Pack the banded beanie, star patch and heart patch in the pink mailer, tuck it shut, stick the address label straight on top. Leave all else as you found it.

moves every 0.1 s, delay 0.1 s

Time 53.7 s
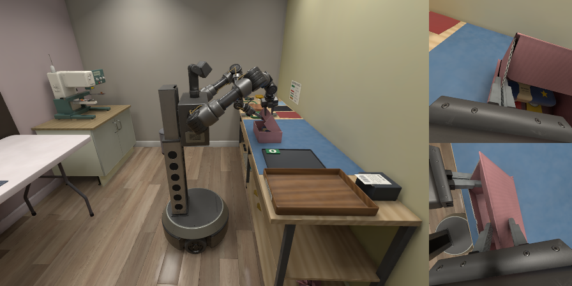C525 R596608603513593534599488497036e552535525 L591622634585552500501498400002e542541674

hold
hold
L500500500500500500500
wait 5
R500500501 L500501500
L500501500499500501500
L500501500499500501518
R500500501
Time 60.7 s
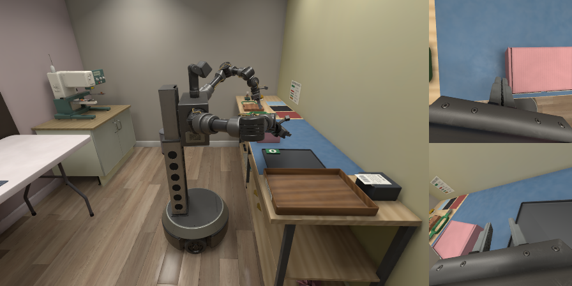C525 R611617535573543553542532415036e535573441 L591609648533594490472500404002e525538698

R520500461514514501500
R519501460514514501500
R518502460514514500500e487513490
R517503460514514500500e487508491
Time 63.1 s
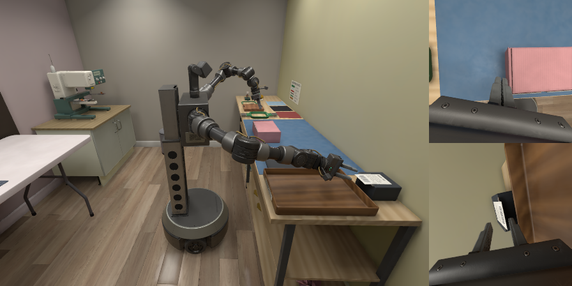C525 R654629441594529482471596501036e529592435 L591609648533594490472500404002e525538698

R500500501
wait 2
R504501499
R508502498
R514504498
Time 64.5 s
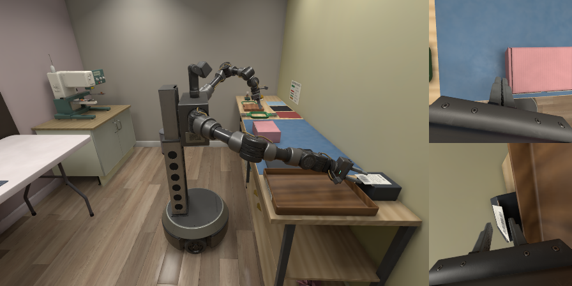C525 R665632439594529482471596501036e539595442 L591609648533594490472500404002e525538698

hold
hold
hold
hold
hold
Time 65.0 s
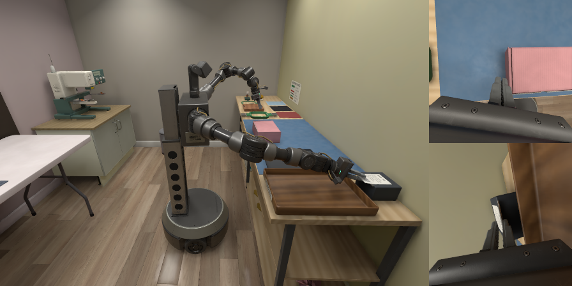C525 R665632439594529482471596501003e539595442 L591609648533594490472500404002e525538698

hold
R499497500
R499494500
R498488500
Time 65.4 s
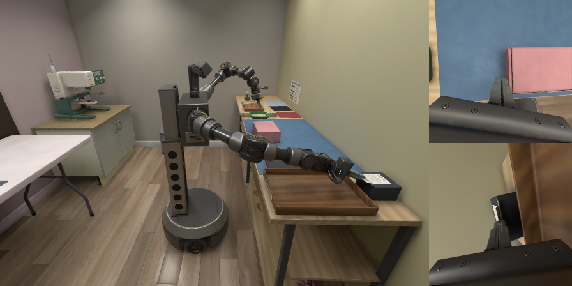C525 R665632439594529482471596501000e538594442 L591609648533594490472500404002e525538698

R496482501
R494476501
R493475501e493485494
R492476502
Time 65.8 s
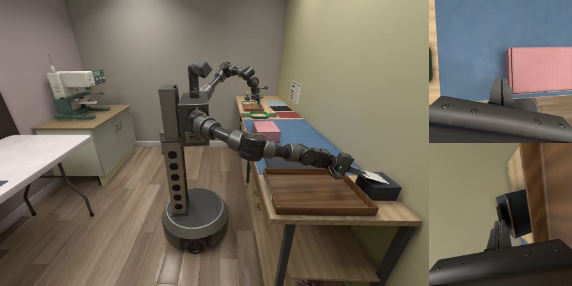C525 R663625439594529482471596501000e537591440 L591609648533594490472500404002e525538698

R490478502
R491483502
R494488501
hold
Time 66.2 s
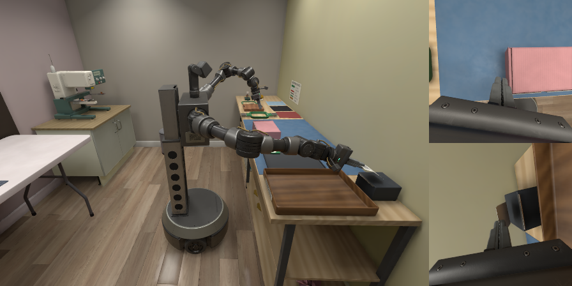C525 R660616440594529482471596501000e533586437 L591609648533594490472500404002e525538698

R500499501
hold
hold
R498499505500498500500
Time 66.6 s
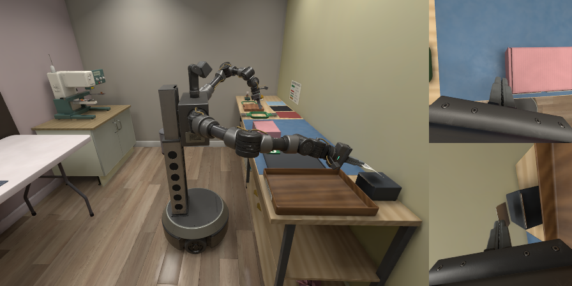C525 R659615440594529482471596501000e532586437 L591609648533594490472500404002e525538698

R496499511500496500500
R493499520500494500500
R490498529500491500500
R487497541500488500500
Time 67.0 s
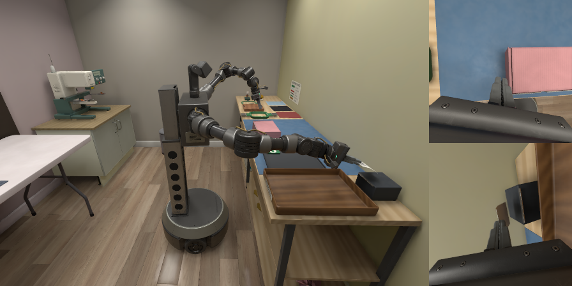C525 R657615445595529487471596500000e531586436 L591609648533594490472500404002e525538698

R484497550499485500500e490497494
R483498554499483501500e491496495
R482497556500482501500e495495497
R481498557500482501500
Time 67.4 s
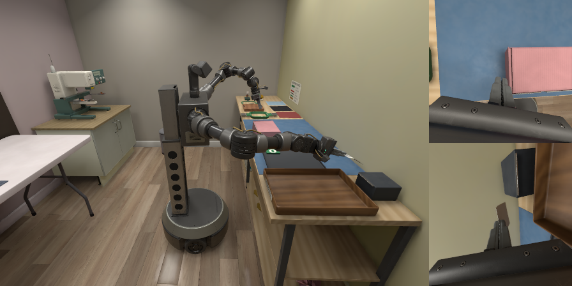C525 R651613464595529506471596493000e527585433 L591609648533594490472500404002e525538698

R481498556500483500500
R481496556500483500500
R480498557499483501500
R480498556499483501500e506495504
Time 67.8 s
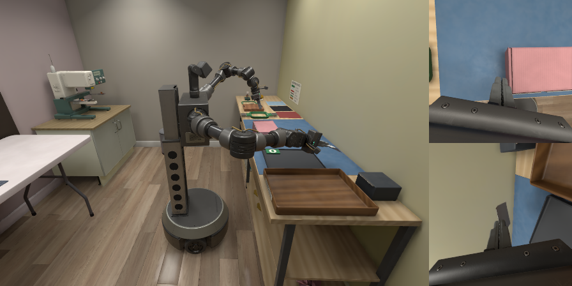C525 R642612488591530530473595486000e526584433 L591609648533594490472500404002e525538698

R480497557500482500500e509495506
R479497556500483500500
R479499554499484501500
R478499555500484501500
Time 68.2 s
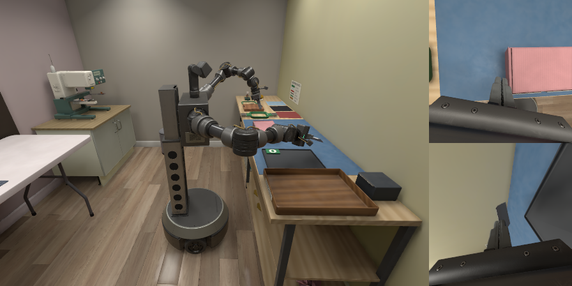C525 R632611512580531551477595478000e529583435 L591609648533594490472500404002e525538698

R478500555500484501500
R478500555500484500500e517496513
R477501554500484500500e519493516
R477501554499485500500e520497517 L500501499
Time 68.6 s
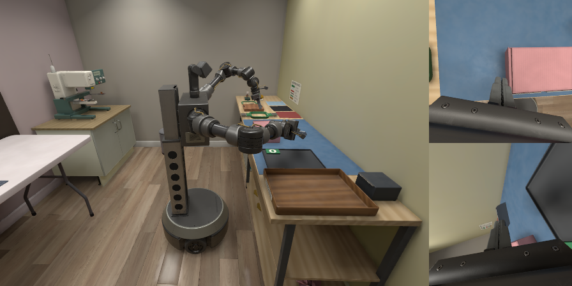C525 R623611535566532568482595473000e536582440 L591609648533594490472500404002e525538698

R476500554499485501500e522500520 L500502497
R477500553500485501500e523498523 L501505492
R476500554500484501500e523497524 L502508486
R476501553500485500500e523498526 L503512481
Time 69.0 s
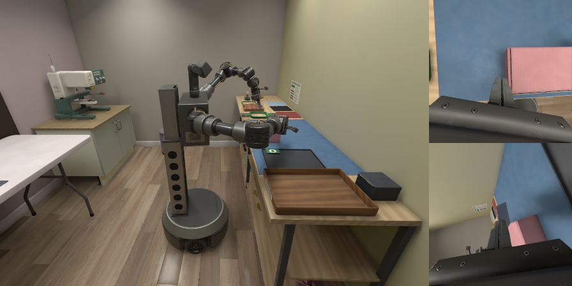C525 R612611558549533581488594469000e545581448 L592610646533594490472500404002e526538697

R477501552500485500500e523497529 L503513478
R478501551500485500500 L503512478500501500500
R479500549500487500500 L502511481
R482501546499489501500 L502508486
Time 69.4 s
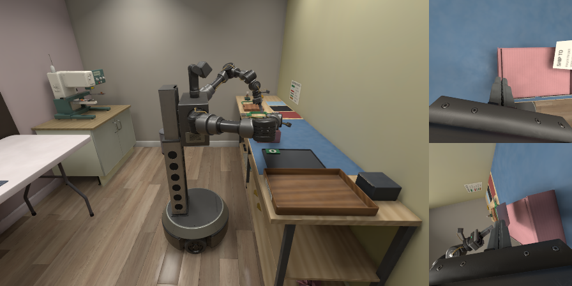C525 R602612580530533589495594467000e554580461 L593615638533594490472500404002e531539691

R487502541499491501500 L501505492
R492502532500494500500 L500502496
R496503523 L500501499
R498502514500499500500
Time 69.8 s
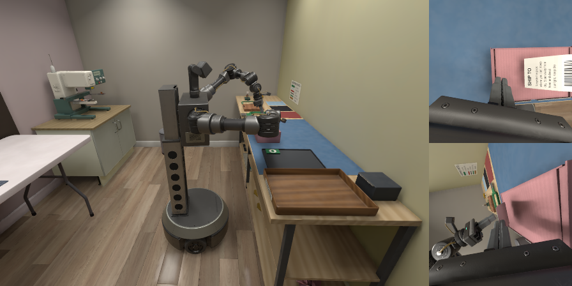C525 R595613597517534592499594466000e561580474 L594618633533594490471500404002e534540688

R499501507e503497507
R500500503
hold
hold
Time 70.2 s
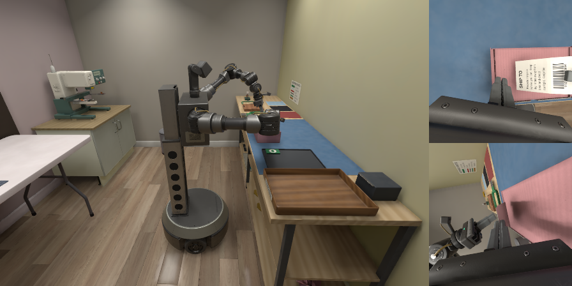C525 R595613601517534593499594466000e563580478 L594618633533594490471500404002e534540688

hold
R500501500 L500500498
R500503500 L500502496
R499507500 L500505493
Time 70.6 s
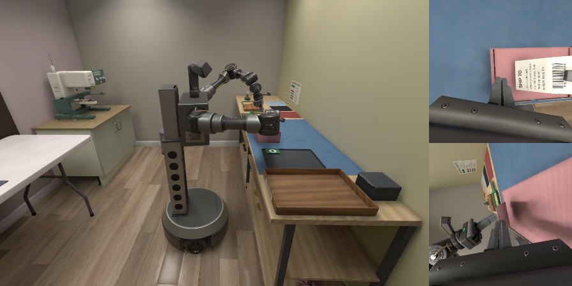C525 R595614601517534592499594466000e563580478 L594618633533594490471500404002e535540688

R499510500 L501507489
R499512499 L501508486
R500513497 L501508484
R500513495 L502508483e508500485
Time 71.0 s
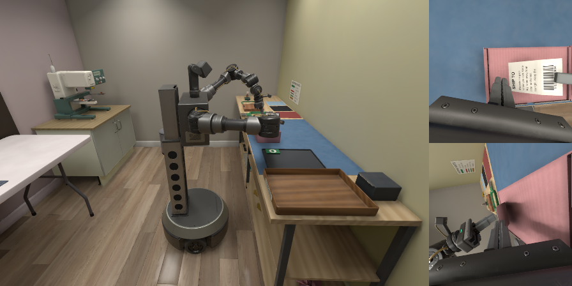C525 R595618601517534592499594465000e563583478 L594621628532594490471500404002e537541685

R499513494 L502509482
R499513495 L501510484
R500513496 L499511485
R500512497 L499511488
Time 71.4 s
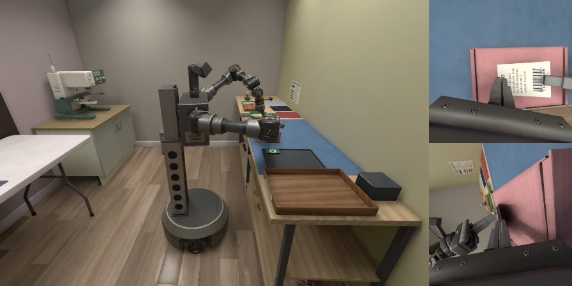C525 R595624599517534593499594466000e563587476 L595625621533594490471500404002e541542679

R499509497 L499510491
R500505498 L499510495
L500509498
L500507500
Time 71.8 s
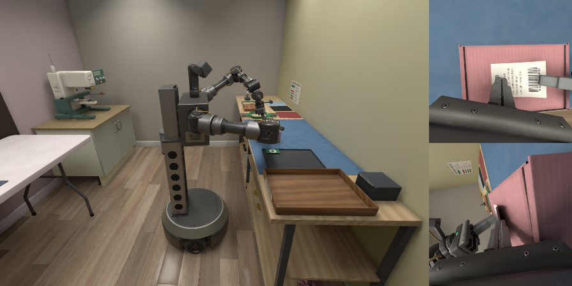C525 R595627598517534593499594466000e562590475 L595630618533594490471500404002e544545676

R499500500500500500510 L500504500
L500504500
hold
hold
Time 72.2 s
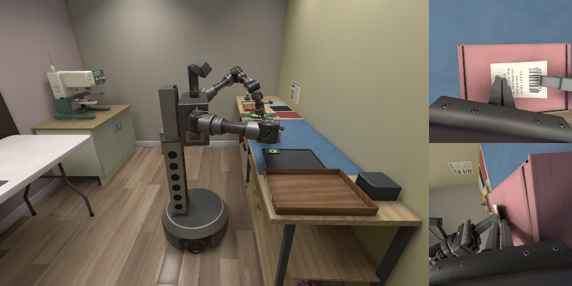C525 R594627598517534592499594466010e562590475 L595630617533594490471500404002e545545676

hold
R500499498
R500498495
R499497491
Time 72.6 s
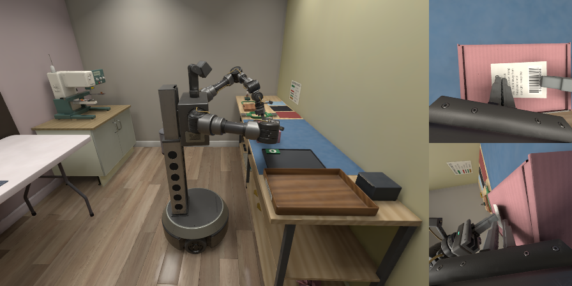C525 R594627598517534593499594466010e562590475 L595630617533594490471499404001e545545676

R498495487
R497492484e492491485 Le501503500
R496488480e490488482
R495485477
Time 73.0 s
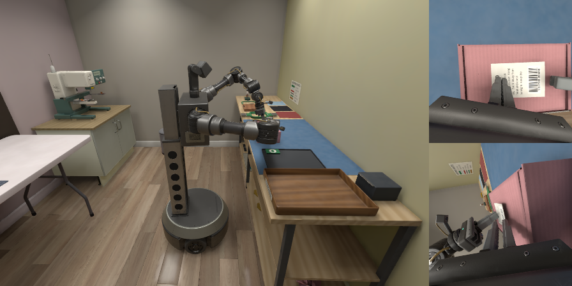C525 R593624591517534593499594466010e560588470 L595631617533594490471500404002e545546676

R496484476
R496487482
R498491488
R499496495
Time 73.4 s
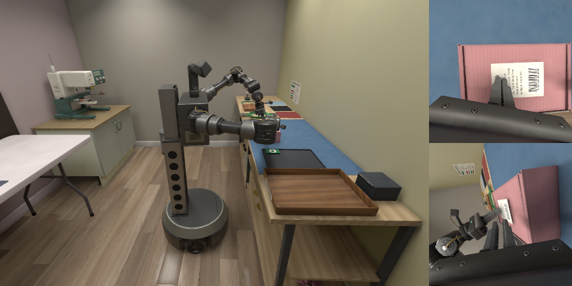C525 R591618583517534593499594466010e555584462 L595631617533594490471500404002e545545676

R501499499
R501500500
hold
R500500500500500500540 L500503501
R501499499500500500540 L500497499
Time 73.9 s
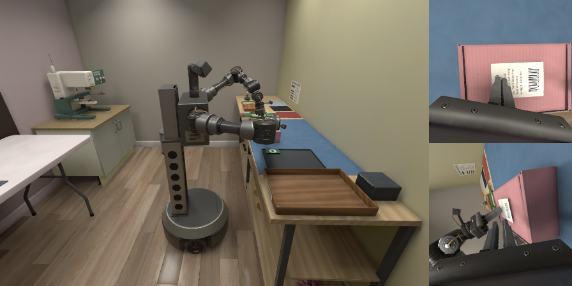C525 R591617582517534593499594466010e554583460 L595631617533594490471500404002e545545676

R501498497500500500540 L500492495
R500495494500500500540 L499492483
R499492490500500500540 L498497472
R500490487 L498506477
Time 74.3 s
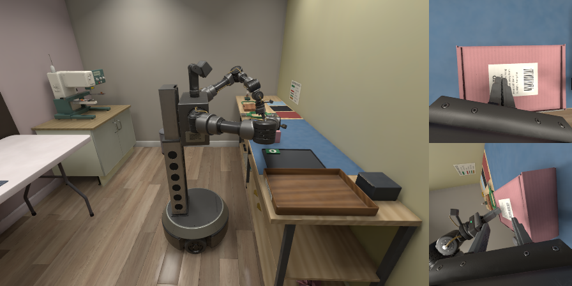C525 R592616581517534593499594466054e553583459 L595628614533594490471499404002e545544673

R501489486 L500512490e504504489
R501488487 L500509499
R500488488e491492490 L499504501
R500488487e491491491 L500498499
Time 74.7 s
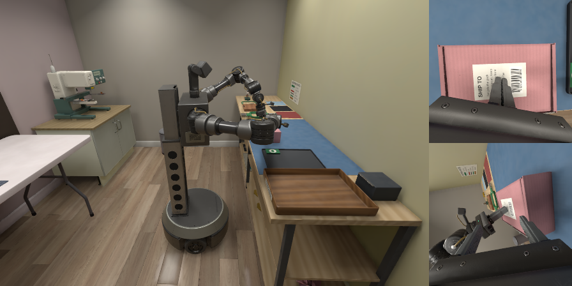C525 R592612575517534593499594466080e550580455 L595630608533594490471500404002e547544667

R501490487e491494490 L500492495
R500490488e492495492 L499491483
R500490489e493496493 L497497473
R499494492e495498495 L498506478
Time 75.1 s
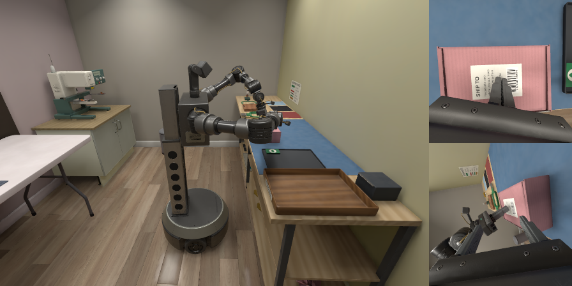C525 R592607569517534592499594466080e546577451 L595628605533594490471499404002e547543664

R501496495e497499497 L500511489
R501498499e498498498 L500509498
Re499497499
hold
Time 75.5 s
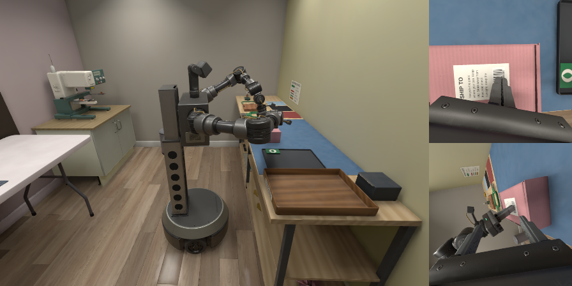C525 R592605567517534593499594466080e545576449 L595631598533594490471500404002e549544659

hold
hold
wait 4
L500501501
L499497501
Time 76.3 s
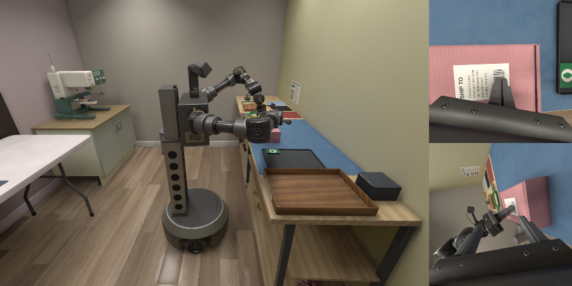C525 R592605567517534593499594466080e545576449 L594631598533594490471500404002e549544659

L498487504
R500500500 L496476508500500500540
L492470514500500500540
L490467521500500500540
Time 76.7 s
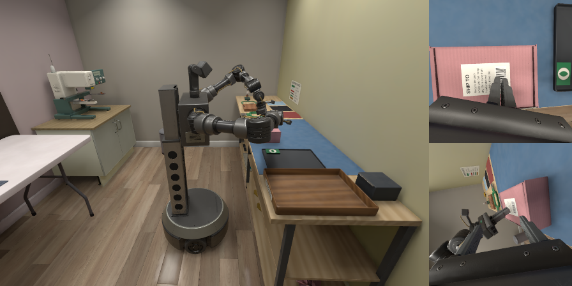C525 R592605567517534593499594466080e545576449 L593622602533594490471500404019e545539662

L490467528500500500540
R500500501 L489470532500500500527
L488474533
L489477531
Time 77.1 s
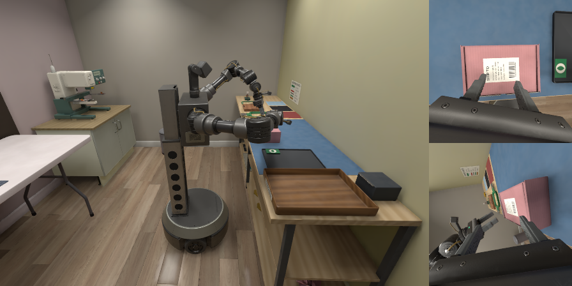C525 R592605567517534593499594466080e545576449 L588609614533594490471500404060e536533675

L493483523
L496490513e489493510
L498496506
hold
